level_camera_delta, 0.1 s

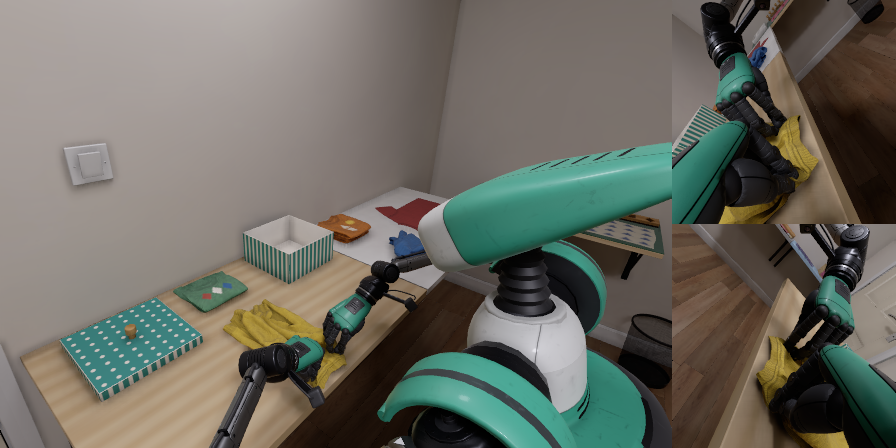R 37 634 670, -27 96 -6, -63 -22 -75, 0, tips 11 50 122, 21 43 123, 2 55 128, -13 47 122, -28 49 109. L -31 632 583, -1 96 28, -58 22 -79, 0, tips 13 -43 125, 22 -52 126, 2 -53 127, -13 -47 122, -28 -49 109. Base. Camera 648, 2 41 91, 100 -5 0

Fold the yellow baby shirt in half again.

R500502501500500500500t510534478i497481489m503481490r500500500l500500500 L500503500499500500500t509453472i496528486m504517490r500500500l500500500 B500500500
